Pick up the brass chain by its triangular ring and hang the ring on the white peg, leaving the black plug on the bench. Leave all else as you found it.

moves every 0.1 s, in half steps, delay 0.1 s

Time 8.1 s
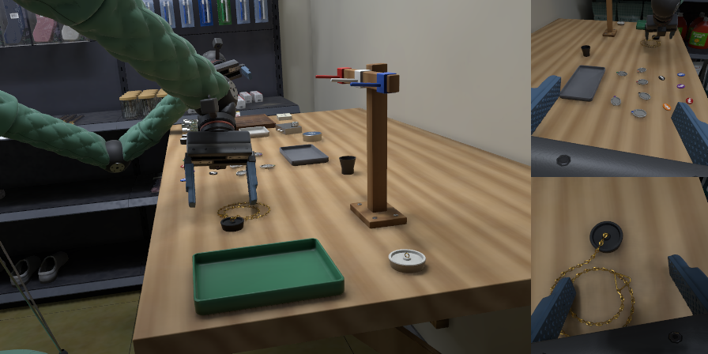C517 R477566436506574434402491481089e416463377 L473527590530521407406521474110e357589662

R497502497500498500497
R497502497
R497500497500498500497
R497502497
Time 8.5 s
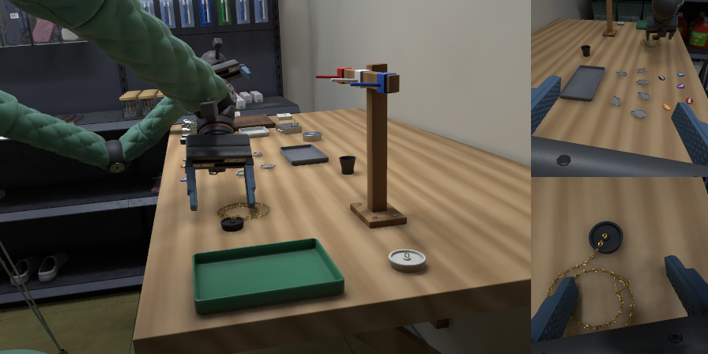C517 R476567435507574434402491480083e416463376 L473527590530521407406521474110e357589662

R499502498500498500497
R499502498
R497504499500500500497
R496506500
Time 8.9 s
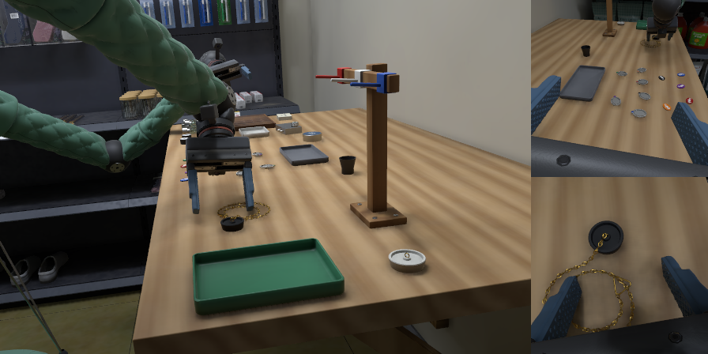C517 R476568434507574434403491479077e416464376 L473527590530521407406521474110e357589662

R498506501500500500497
R498506501
R498496501500500500497
hold
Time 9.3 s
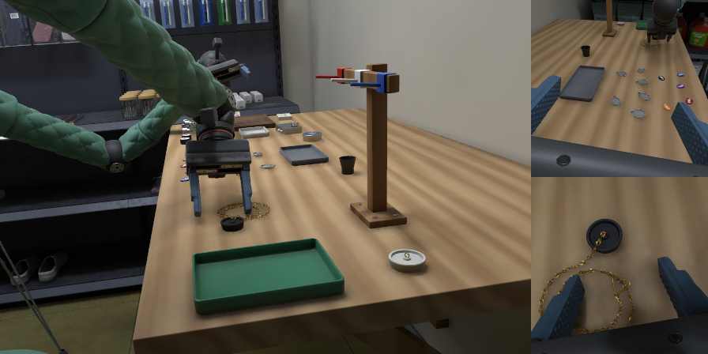C517 R476569434508574434403491479071e416464376 L473527590530521407406521474110e357589662

R496496501500500500497
R496496501500500500500
R496496501500500500497
hold
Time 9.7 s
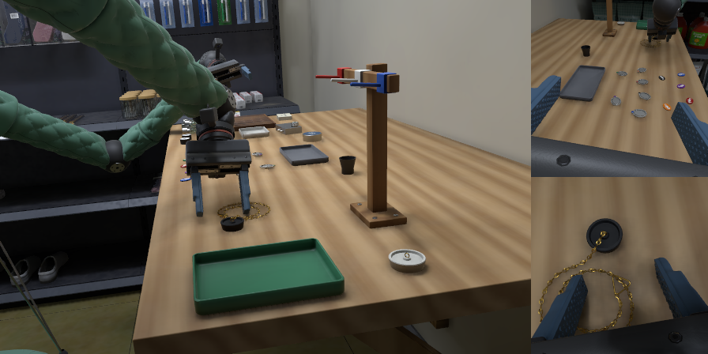C517 R476569434508574434403491479064e416464376 L473527590530521407406521474110e357589662

R498496501500500500497
hold
R498498501500500500497
hold
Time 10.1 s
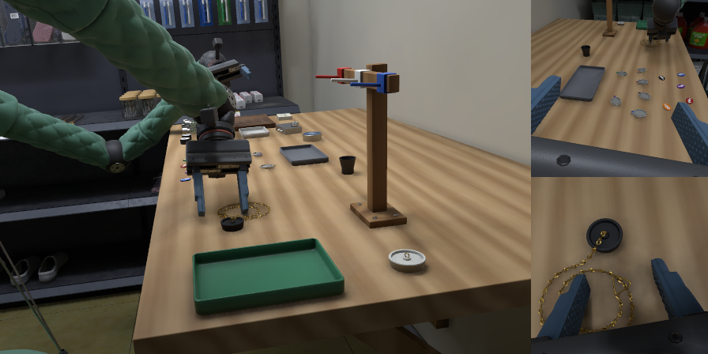C517 R476569434507574434403491479058e416464376 L473527590530521407406521474110e357589662

R498498501500500500497
hold
R498496501500500500497
hold
